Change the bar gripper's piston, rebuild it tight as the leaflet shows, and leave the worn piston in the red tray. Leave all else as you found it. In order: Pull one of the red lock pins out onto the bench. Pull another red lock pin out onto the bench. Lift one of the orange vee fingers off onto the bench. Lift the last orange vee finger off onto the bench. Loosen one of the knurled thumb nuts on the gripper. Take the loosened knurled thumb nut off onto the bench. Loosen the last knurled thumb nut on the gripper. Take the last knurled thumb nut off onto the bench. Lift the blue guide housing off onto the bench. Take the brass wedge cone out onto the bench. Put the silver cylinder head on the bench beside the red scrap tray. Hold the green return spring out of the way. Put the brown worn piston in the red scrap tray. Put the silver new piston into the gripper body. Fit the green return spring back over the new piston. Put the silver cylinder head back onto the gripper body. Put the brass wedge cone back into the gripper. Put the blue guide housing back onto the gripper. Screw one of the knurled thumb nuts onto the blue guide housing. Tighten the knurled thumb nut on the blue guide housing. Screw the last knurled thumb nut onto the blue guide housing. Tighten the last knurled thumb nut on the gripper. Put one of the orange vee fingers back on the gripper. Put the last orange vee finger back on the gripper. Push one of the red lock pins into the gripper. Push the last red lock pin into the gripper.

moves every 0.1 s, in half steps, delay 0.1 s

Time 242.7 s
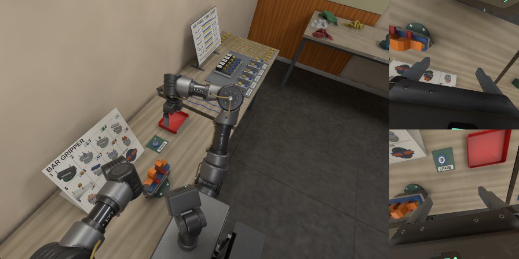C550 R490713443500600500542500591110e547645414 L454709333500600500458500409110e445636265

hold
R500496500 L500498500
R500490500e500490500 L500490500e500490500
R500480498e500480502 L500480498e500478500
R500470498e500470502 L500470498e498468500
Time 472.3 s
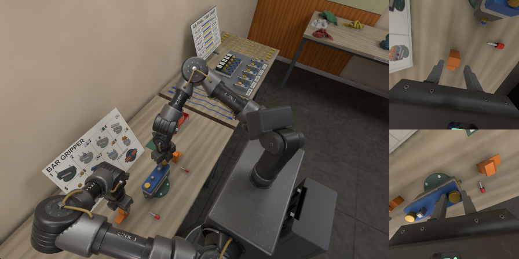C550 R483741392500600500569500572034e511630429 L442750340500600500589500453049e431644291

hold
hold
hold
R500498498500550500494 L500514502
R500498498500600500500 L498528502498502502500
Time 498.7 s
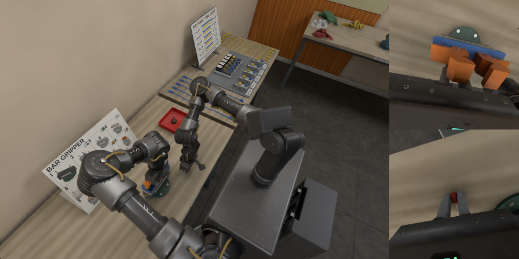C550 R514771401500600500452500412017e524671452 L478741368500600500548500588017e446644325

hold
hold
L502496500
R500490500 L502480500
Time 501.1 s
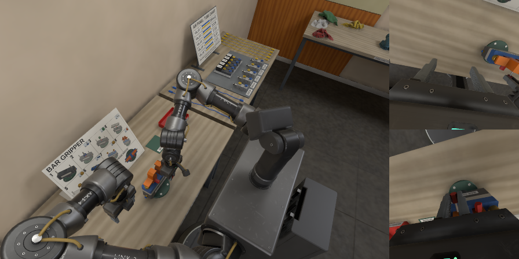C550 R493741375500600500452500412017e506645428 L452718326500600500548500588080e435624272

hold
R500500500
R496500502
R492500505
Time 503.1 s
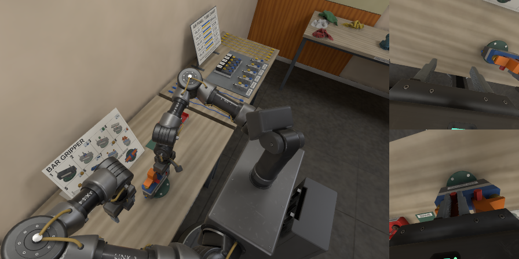C550 R485741380500600500452500412017e507645430 L452718326500600500548500588080e435624273

R496500502
hold
hold
R500500500500500500517
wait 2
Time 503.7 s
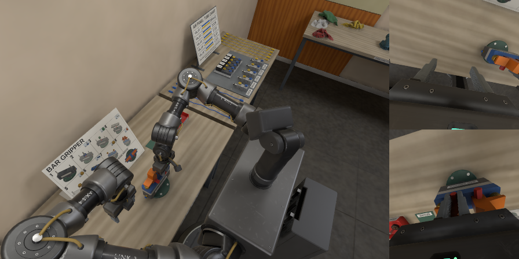C550 R484741380500600500453500412017e507645430 L452718326500600500548500588080e435624273

hold
R500496500
R500480500
R500462500
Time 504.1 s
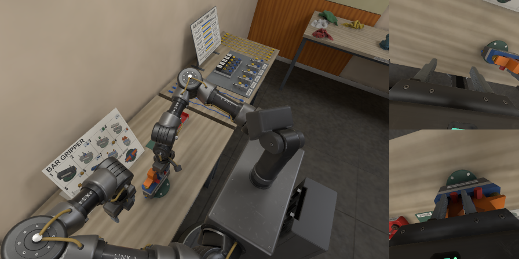C550 R484740380500600500453500412034e507645430 L452718326500600500548500588080e435624273

R500444500
R502434500
R502430500
R502430502502500500504e520440499
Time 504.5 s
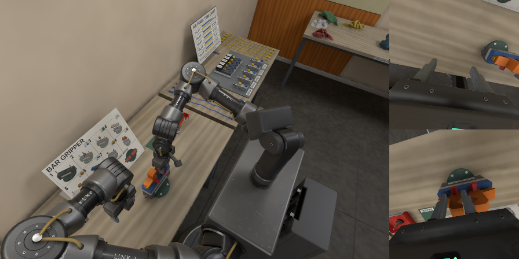C550 R484730380500600500452500412034e510637431 L452718326500600500548500588080e435624273

R511438521e531442512
R523448549500500500523e550440531
R537464580e568452558
R549478603500500500523e579476577
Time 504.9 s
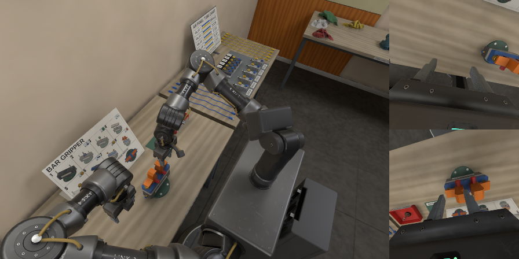C550 R487716385499600500452500412052e517624434 L452718326500600500548500588080e435624273

R556492613e586496586
R556502613500500498509e590506582
R551510605e585514572
R544512593e578518561
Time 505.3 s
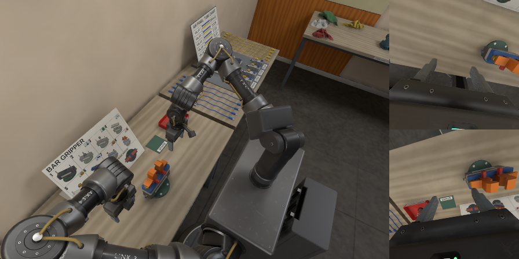C550 R498714408499600500452500412080e535622451 L452718326500600500548500588080e435624273

R533512570e559516544
R523514547e536514528
R512512523e517508513
R505508510
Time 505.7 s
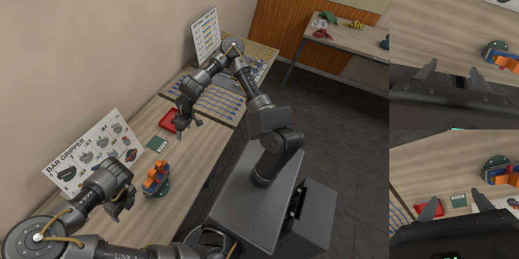C550 R505716423500600500453500412080e548625461 L453717326500600500548500588080e435624273

R500504502
hold
hold
hold
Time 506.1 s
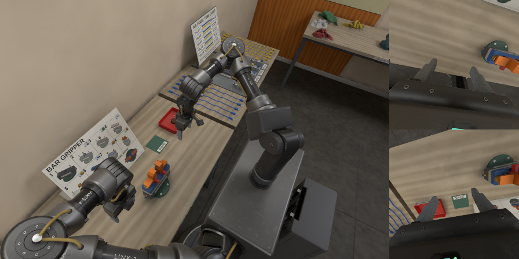C550 R506718425500600500453500412080e549626462 L452718326500600500548500588080e435624273

hold
hold
hold
hold
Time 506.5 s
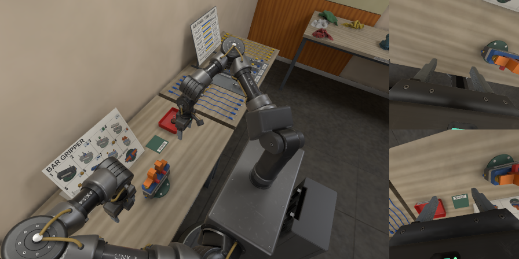C550 R506718425500600500452500412080e549626462 L452718326500600500548500588080e435624273

hold
hold
hold
hold
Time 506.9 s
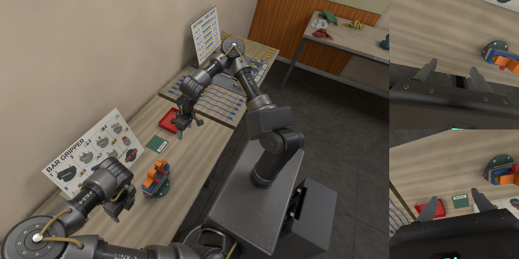C550 R506718425500600500452500412080e549626462 L452718326500600500548500588080e435624273

done
